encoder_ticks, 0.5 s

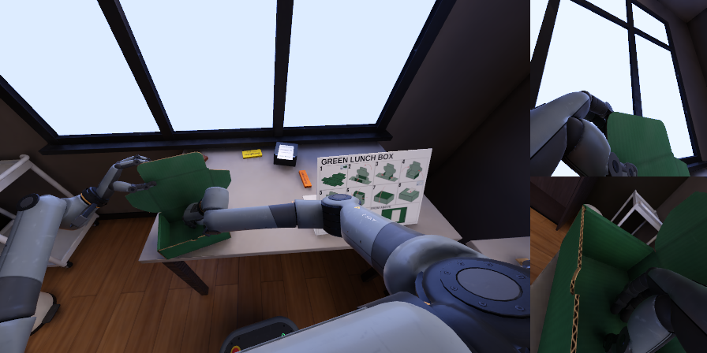R joints 50 20 -75 88 37 -45 17, 524 141 800, 9 -2 -100, 43 90 2, 26, tips 17 26 123, 25 68 125, 6 68 124, -15 69 121. L joints 13 41 5 86 135 -59 -49, 602 235 1028, 19 -92 -35, -60 17 -78, 43, tips 17 -18 124, 26 -77 125, 6 -77 124, -15 -78 121. Torso joints 671. Base. Head -14 46. Camera 128 -21 1427, 67 -17 -72, -25 -97 0
2615,2280,1200,3045,2474,1533,2241,26,17,26,123,25,68,125,6,68,124,-15,69,121,2200,2510,2105,3030,3580,1375,1486,43,17,-18,124,26,-77,125,6,-77,124,-15,-78,121,671,0,0,2048,1884,2570

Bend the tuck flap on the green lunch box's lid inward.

2613,2280,1199,3042,2473,1538,2240,22,17,29,123,25,69,125,6,68,124,-15,69,121,2240,2453,2157,2966,3593,1180,1204,42,16,-18,124,27,-76,125,6,-76,124,-16,-77,121,671,0,0,2048,1884,2570
